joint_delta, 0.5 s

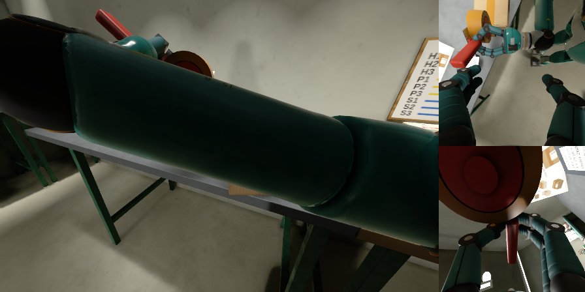R joints 64 1 -60 91 -43 -80 -65, 550 148 272, 99 11 8, -1 67 -74, 16, tips 0 -17 145, 12 17 146, -12 16 146. L joints 130 89 -95 97 135 -87 37, 424 252 411, 5 -40 -92, -100 -1 -5, 104, tips 0 62 146, 12 -59 147, -12 -60 147. Torso joints 474. Base. Head 2 25. Camera 200 3 258, 90 3 -43, 3 -100 0

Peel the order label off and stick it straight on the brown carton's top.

R491513546557503500533485t500523490i500478490m500478490 L498499500498500499498501t500499500i500500500m500499500 B500500500
